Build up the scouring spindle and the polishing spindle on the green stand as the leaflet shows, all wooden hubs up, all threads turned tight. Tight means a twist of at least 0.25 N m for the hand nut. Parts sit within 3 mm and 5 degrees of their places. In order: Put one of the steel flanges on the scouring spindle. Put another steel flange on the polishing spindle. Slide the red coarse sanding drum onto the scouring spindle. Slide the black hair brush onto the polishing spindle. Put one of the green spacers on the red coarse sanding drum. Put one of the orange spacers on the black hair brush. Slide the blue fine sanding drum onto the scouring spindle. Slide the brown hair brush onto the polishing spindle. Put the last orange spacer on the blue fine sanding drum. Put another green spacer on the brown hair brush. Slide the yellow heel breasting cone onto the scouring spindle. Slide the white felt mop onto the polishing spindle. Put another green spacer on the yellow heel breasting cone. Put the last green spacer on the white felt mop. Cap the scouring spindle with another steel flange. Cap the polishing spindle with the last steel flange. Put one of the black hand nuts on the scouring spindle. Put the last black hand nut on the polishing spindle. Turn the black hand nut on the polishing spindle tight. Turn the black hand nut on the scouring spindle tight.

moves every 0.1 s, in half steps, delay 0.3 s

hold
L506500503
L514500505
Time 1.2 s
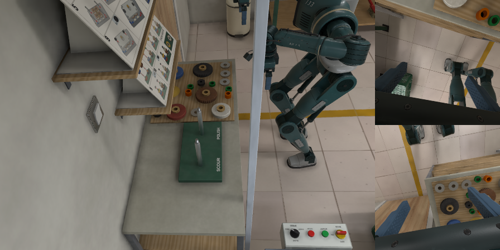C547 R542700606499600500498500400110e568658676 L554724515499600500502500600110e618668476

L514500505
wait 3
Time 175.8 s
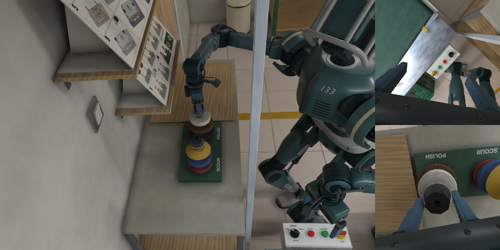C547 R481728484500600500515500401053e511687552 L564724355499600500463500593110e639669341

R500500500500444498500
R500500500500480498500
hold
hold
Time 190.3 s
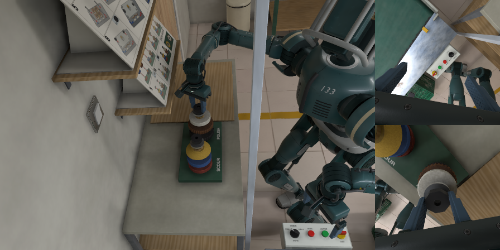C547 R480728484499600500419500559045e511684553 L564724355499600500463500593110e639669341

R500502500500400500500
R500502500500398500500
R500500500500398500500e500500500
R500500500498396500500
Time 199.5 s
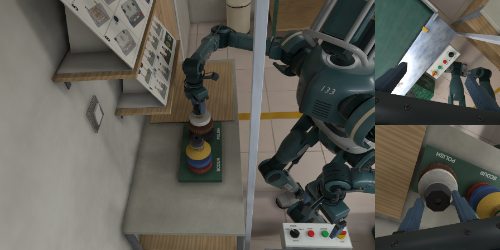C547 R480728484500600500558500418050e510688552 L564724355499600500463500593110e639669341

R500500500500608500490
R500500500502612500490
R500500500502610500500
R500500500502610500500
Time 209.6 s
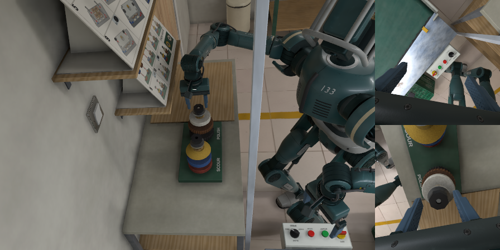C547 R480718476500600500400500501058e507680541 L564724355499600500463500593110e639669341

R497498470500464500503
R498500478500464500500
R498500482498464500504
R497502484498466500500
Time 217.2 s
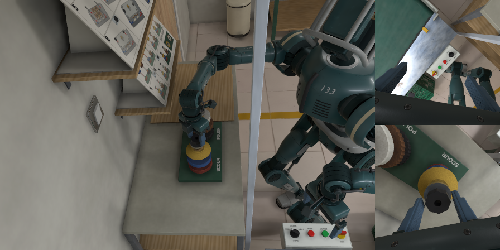C547 R477728442500600500576500435050e504686511 L564724355499600500463500593110e639669341

R498500500502604500490
R498500500502606500490
R500500502500606500500
R500500502502606500500
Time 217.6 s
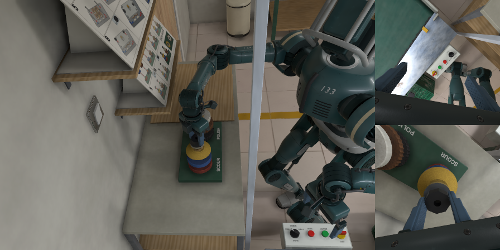C547 R477728442500600500560500420041e504685511 L564724355499600500463500593110e639669341

R500500502502606500500
R498500500502606500500
R498498500502606500500
R498498500502606500500
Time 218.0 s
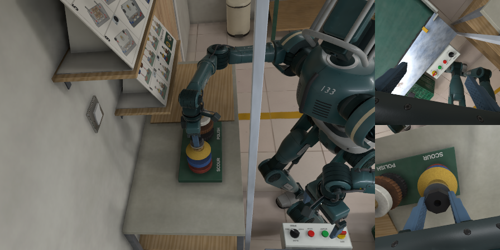C547 R477728442500600500484500401041e504685511 L564724355499600500463500593110e639669341

R500498500502604500500
R500498500500604500500
R498498500500606500500
R498498500502606500500
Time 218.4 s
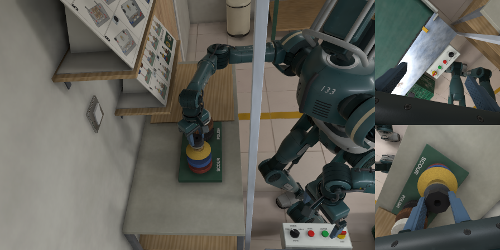C547 R477728442500600500418500442041e504684511 L564724355499600500463500593110e639669341

R498498500500604500500
R498498500500604502500
R498498500502606502500
R498498500500606500500e502488502
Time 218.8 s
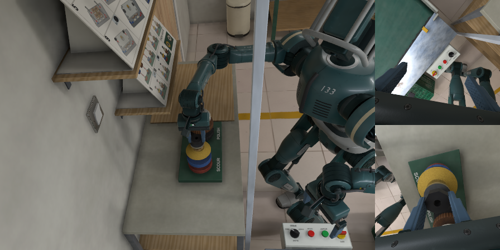C547 R477728442500600500402500518041e504684511 L564724355499600500463500593110e639669341

R498498500500606502500
R498498502502598502500
R498498502502560500500
R498498500500522500500
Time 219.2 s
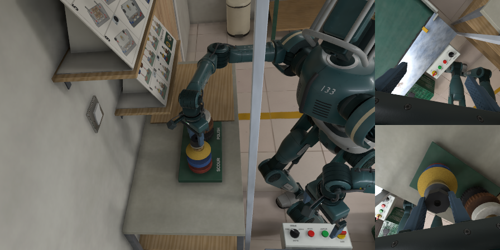C547 R477728442500600499444501583040e505683512 L564724355499600500463500593110e639669341

hold
hold
R498498502500498500513
R498498502500490500500
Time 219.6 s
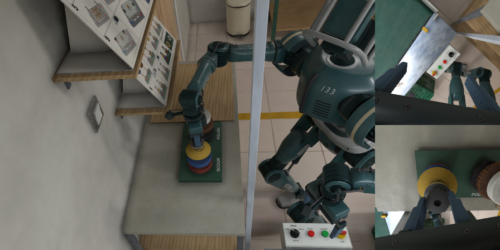C547 R477728442500600499487501599040e505682512 L564724355499600500463500593110e639669341

R500498500500454500500
R502500498500416500500
R500502500500398500500
R500500500500396500500
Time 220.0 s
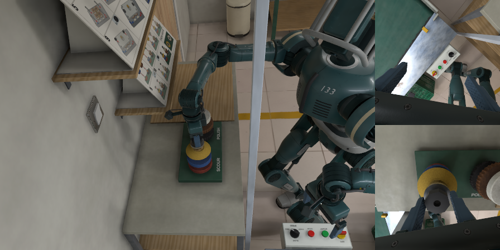C547 R477728442500600500485500599051e505682512 L564724355499600500463500593110e639669341

R500500500500396500500
R500500500500394500500
R500500500500394500500
R500500500498396500500
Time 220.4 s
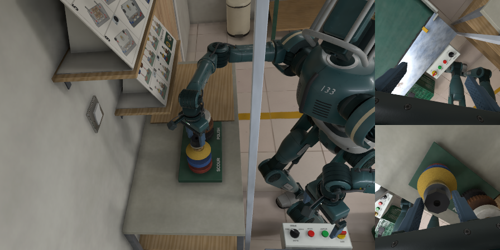C547 R477728442500600500425500566053e505683511 L564724355499600500463500593110e639669341

R500500500498396498500
R500500500500396500500
R500500500500396500500
R500500500500394500500
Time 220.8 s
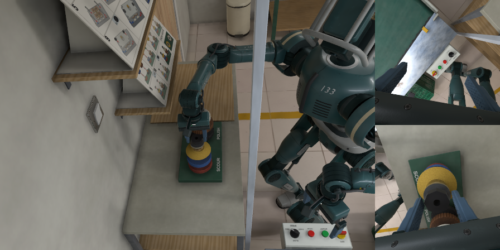C547 R477728442500600500400500493053e504684511 L564724355499600500463500593110e639669341

R500500500500394500500
R500500500500396500500
R500500500500396498500
R500500500500394498500
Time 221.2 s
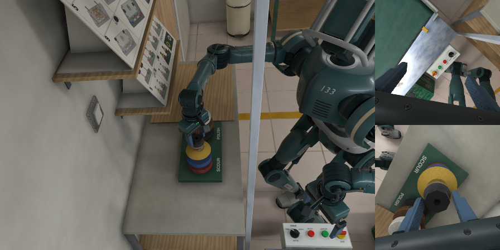C547 R477728442500600500435500424053e504684511 L564724355499600500463500593110e639669341

R500500500498394500500
R500500500498396500500
R500500500500396500500
R500500500500404500460
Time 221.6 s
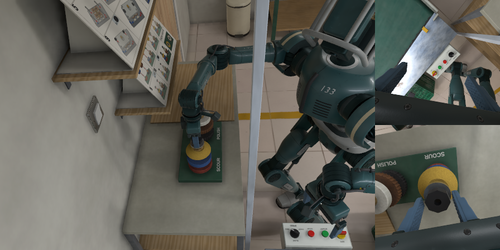C547 R477728442500600500509500400053e504685511 L564724355499600500463500593110e639669341

R500500500500440500460
R500500500500486500460
R500500500500542500460
R500500502500584500490
